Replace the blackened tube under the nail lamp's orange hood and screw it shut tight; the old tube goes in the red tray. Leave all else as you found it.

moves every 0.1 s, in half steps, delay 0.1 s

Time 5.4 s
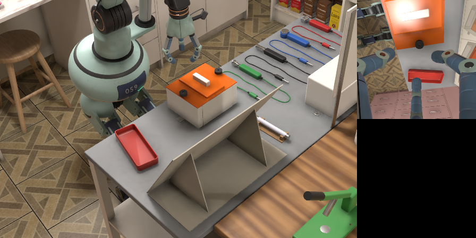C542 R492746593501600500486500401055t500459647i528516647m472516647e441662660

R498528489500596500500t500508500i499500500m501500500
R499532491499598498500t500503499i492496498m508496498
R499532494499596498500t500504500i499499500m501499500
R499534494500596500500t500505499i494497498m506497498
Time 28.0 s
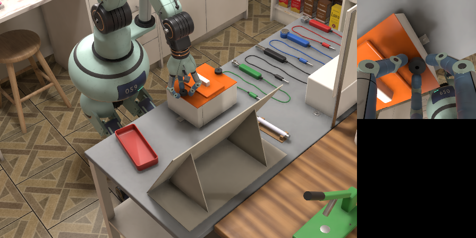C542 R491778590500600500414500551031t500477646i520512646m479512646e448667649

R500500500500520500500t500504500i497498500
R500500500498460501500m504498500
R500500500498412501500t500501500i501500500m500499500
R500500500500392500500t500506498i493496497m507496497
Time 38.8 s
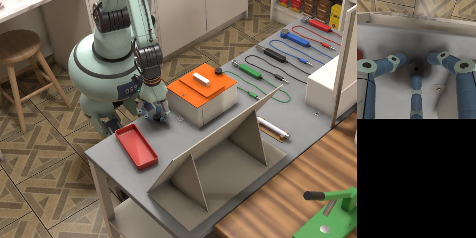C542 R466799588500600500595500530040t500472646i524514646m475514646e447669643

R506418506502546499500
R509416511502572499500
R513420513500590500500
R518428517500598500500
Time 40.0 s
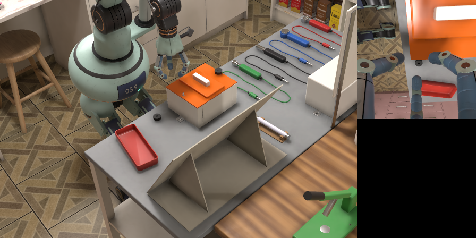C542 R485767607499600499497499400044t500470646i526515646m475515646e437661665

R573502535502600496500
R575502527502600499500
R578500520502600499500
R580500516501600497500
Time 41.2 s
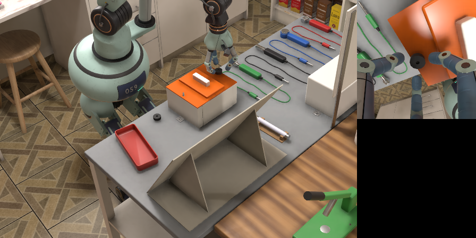C542 R522776617499600500404499527044t500470646i526515646m475515646e456668653

hold
hold
hold
Rt500505500i495497500m504497500
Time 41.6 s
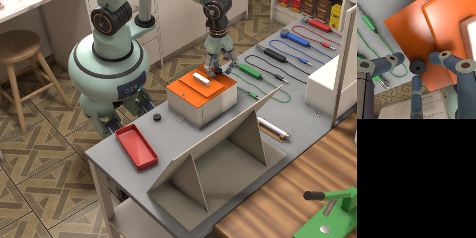C542 R522778617500600500404500527044t500470646i526515646m475515646e457669653

R497500499500492500500t500511500i490494500m510494500
R497500499500454500500t500511500i490494500
R499500498500412500500t500503499i495497498m505497498
R500500500500392500500t500503500i497498500m503498500
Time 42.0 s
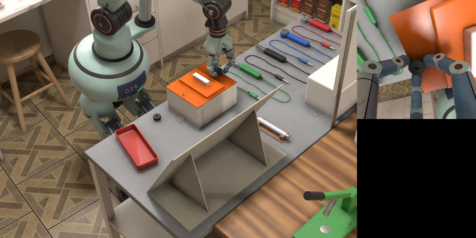C542 R521778617500600500400500503025t500480646i518510647m482510647e457668653

R500500500500390500500t500505498i493496497m507497497
R500500500500388500500t500511496i486491493m515493493
R500500500498388501500t500515493i480488488m521490488
R502500499498388501500t500514493
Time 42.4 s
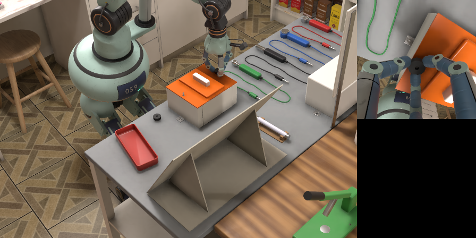C542 R521778617500600500430500429022t500482646i516510646m482508646e457668653

R502500499500388500500
R502500499500388500500
R502498499498390501500i482487489m521492489
R502498499498388501500i483487489m521493489
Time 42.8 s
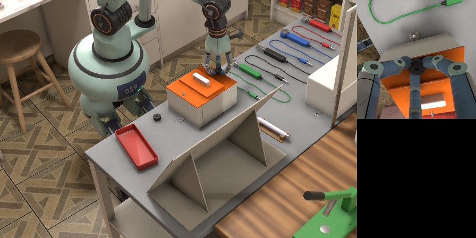C542 R521778617500600500506500400021t500483645i515511646m482507646e457668653

R502500499500388500500
R502500499500388500500
R502498499498390501500
R503498501498388501500
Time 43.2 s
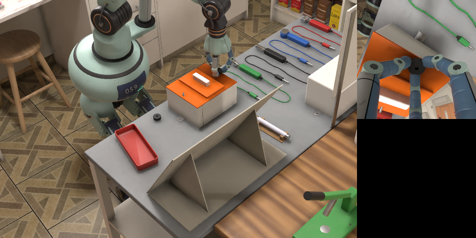C542 R521778617500600500584500446021t500482645i516510646m483507646e457668653

R503500501498390501500
R503500501498388501500
R501498502499390503500
R501498502501388502500
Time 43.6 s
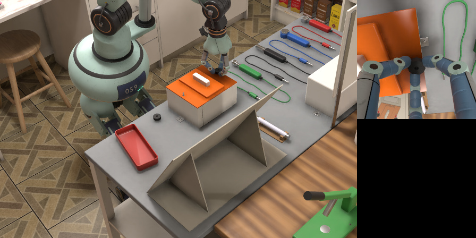C542 R521778617500600499599500516021t500482645i516509646m483507646e457668653

R501500502500390500500
R501500502500390500500
R501498502498388501500
R501500502498390501500i482489489m520494489
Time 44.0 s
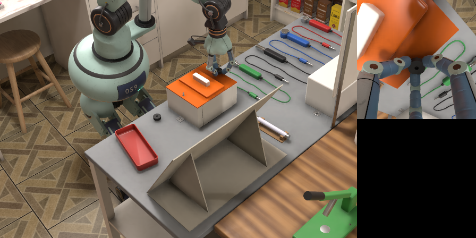C542 R521778617500600500554500584021t500482645i516509646m483507646e457668653

R500500500500390500500
R500498500500388500500
R500498500500388500500t500510495i486491492m515495493
R500500500498388501500t500503499i495497498m505498498
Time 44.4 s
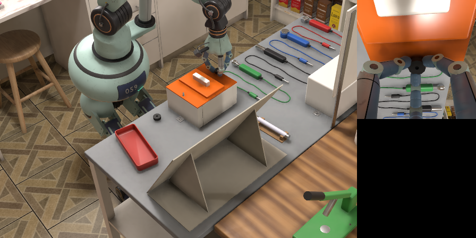C542 R521778617500600500465500594021t500482645i517510646m484508645e457669653

R500500500498396501500t500499500i501500500m499500500
R500500500500436500500t500496500i502501500m497501500
R500500500500476500500t500495500i504502500m496502500
hold
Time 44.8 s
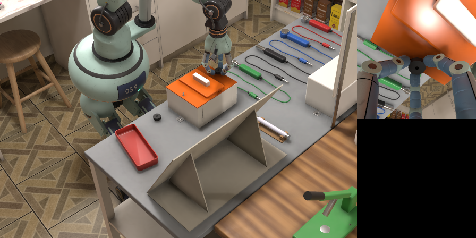C542 R521778617500600500424500565026t500479645i518511646m481508646e457669653

hold
R500500500502546499500t500498500i502501500m498503500
R500500500502592499500i502501500
R500500500500610500500t500498501m499503501
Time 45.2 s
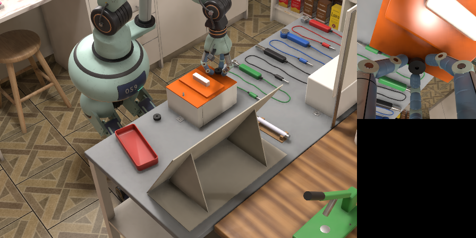C542 R521778617500600501441500581033t500476646i521513646m478511646e457669653

R500500500500612500500
R500500500500610500500
R500500500500612500500
R500500500500610500500
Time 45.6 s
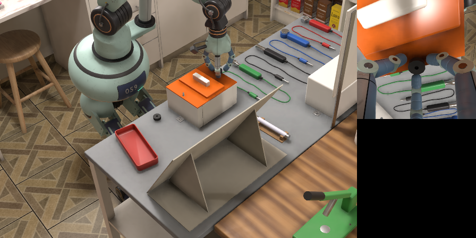C542 R521778617500600500521500598036t500474647i523513646m477513647e457668653

R500500500501610497500
R500500500501610497500
R498500501500610500500
R500500500501610502500
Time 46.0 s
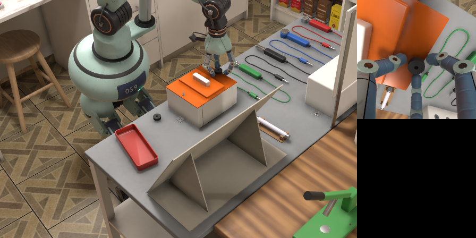C542 R521778617501600500586500551036t500474647i523513646m477513647e457668653

R500500500502612499500
R500500500501612497500
R500500500502610499500
R500500500502612499500
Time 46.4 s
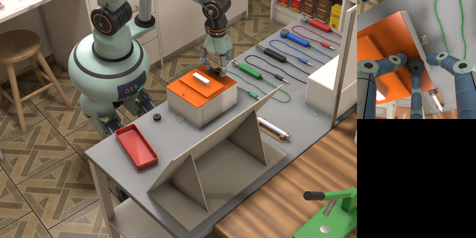C542 R521778617500600500596500470036t500474647i523513646m477513647e457668653

R500500500500610500500
R500500500500610500500
R500500500502612499500
R500500500502612499500
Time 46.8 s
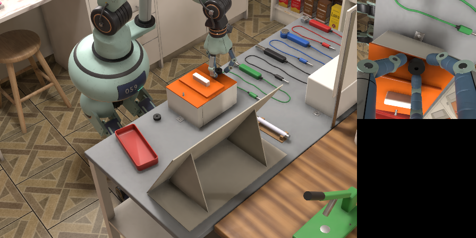C542 R521778617500600500542500409036t500474647i523513646m477513647e457668653

R500500500500610500500
R500500500500610500500
R500500500499610498500
R500500500499612498500
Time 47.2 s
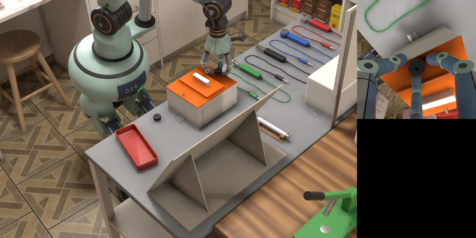C542 R521778617500600500461500408036t500474647i523513646m477513647e457669653

R500500500502610499500
R500500500502612499500
R500500500500610500500t500505500i496498500m505497500
R500500500500612500500
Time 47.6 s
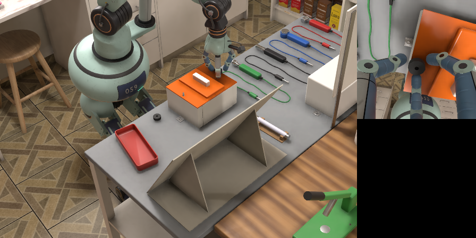C542 R521778617500600500403500476035t500475647i522513646m478513647e457668653

R500500500500604500500t500505500m505497500
R500500500500568500500t500504500i496498500m504498499
R500500500500520500500t500503500i497498500
R500500500500460500500t500503499i497498499m504498498
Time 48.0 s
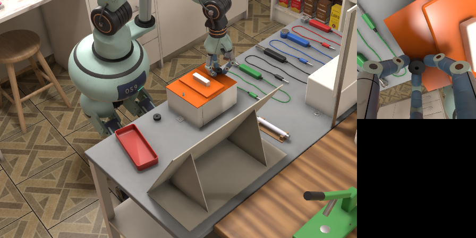C542 R521778617500600500403500526025t500480647i518511646m483510647e457668653

R500500500500412500500t500508496i491495495m510494495
R500500500500392500500t500513494i485491492m517491491
R500498500500390500500t500515492i482488489m521490488
R500498500498388501500t500514493i483488490
